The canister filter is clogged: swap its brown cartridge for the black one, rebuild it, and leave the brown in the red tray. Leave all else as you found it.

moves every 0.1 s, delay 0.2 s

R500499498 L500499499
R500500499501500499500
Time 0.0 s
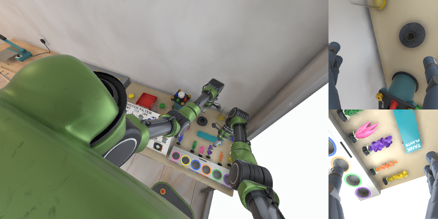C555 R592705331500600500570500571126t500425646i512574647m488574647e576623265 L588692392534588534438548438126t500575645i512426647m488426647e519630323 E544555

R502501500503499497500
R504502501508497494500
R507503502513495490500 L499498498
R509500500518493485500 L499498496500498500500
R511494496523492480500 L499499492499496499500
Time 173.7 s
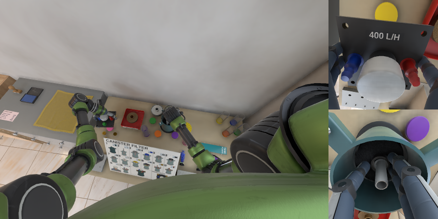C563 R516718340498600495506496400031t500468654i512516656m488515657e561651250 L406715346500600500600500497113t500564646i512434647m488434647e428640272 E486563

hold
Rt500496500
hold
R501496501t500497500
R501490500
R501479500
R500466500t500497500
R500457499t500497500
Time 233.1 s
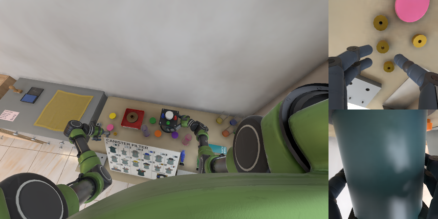C563 R516724342403521511489500401099t500443645i512560646m488559647e557652259 L401728316500600500597500523034t500526645i512475646m488475646e437650248 E486563

hold
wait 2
L500505500
L500511499
L500520499
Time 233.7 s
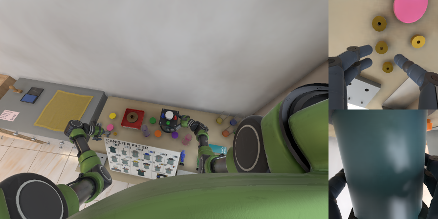C563 R516724342403521511489500401099t500443645i512560646m488559647e557652259 L401728317500600500597500523034t500526645i512475646m488475646e437650249 E486563

L500526500
L501525500
L501519500
L501511500
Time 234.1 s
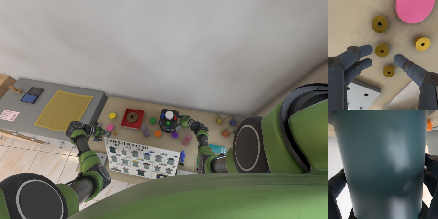C563 R516724342403522511489500401099t500443645i512560646m488559647e557652259 L401733317500600500597499523034t500526645i512475646m488475646e436650250 E486563

hold
L501501501
hold
hold
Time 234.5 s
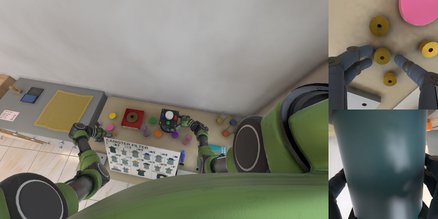C563 R516724342403521511489500401099t500443645i512560646m488559647e557652259 L401738317500600500597500523034t500526645i512475646m488475646e434649251 E486563

Lt500493500i500508500m500508500
Lt500489500i500512500m500511500
Lt500492500i500508500m500508500
Lt500495499i500504499m500504499
Lt500490495i500508496m500507497
Lt500483492i500513494m500512495
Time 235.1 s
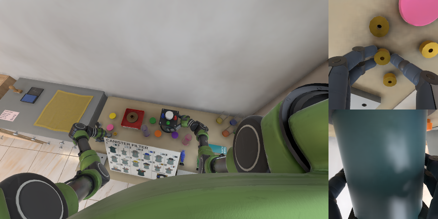C563 R516724342403522511489500401099t500443645i512560646m488559647e557652259 L401738317500600500597500523019t500519646i512482647m488483647e434649251 E486563

L501496501i500514494m500512495
L502491501t500484494i500515495m500513495
L508479503
L517465507
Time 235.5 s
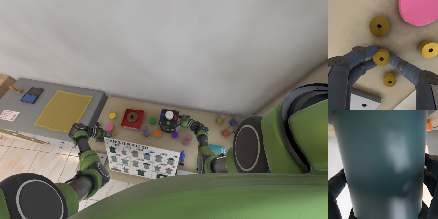C563 R516724342403522511489500401099t500443645i512560646m488559647e557652259 L401738316500600500597500523016t500516644i512483646m488484646e435649251 E486563

L529453511
L539446514
L545444517t500483492i500516493m500515494
L549444518499501500500
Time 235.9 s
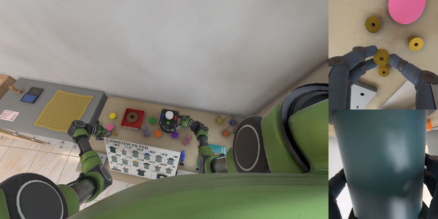C563 R516724342403522511489500401099t500443645i512560646m488559647e557652259 L405729318500600500597500523016t500516644i512483646m488484646e438650248 E486563

L551445519
L552446519t500483493i500516494
L554449520500501499500
L557453521
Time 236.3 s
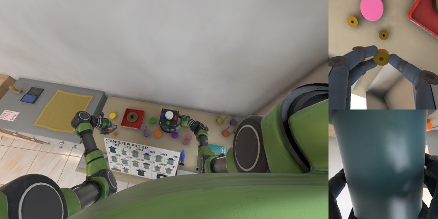C563 R516724342403521511489500401099t500443645i512560646m488559647e557652259 L419712323500600500598500522015t500516644i512483646m488484646e443651244 E486563

L561462523
L565473525500501500500
L568484526
L570492526500502500500
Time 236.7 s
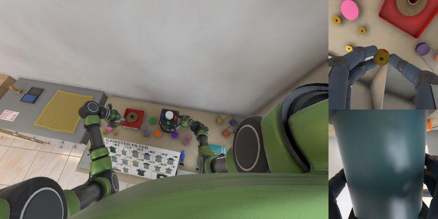C563 R516724342403521511489500401099t500443645i512560646m488559647e557652259 L439695330500600500598500521016t500516644i512483646m488484646e446651245 E486563

L571497526
L571499527
L571500527500501499500
L571500527
